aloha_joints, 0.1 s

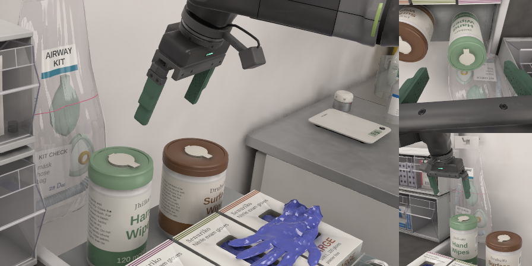R joints -61 31 57 -4 72 12, 428 504 1278, 22 26 -94, -76 64 0, 110. Torso joints 545. Camera -350 565 1584, 90 -13 -41, -10 -99 10
[-1.067, 0.543, 0.986, -0.071, 1.265, 0.206, 1.00, 0.545]

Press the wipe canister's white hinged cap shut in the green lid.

[-1.067, 0.542, 0.986, -0.071, 1.266, 0.206, 1.00, 0.545]
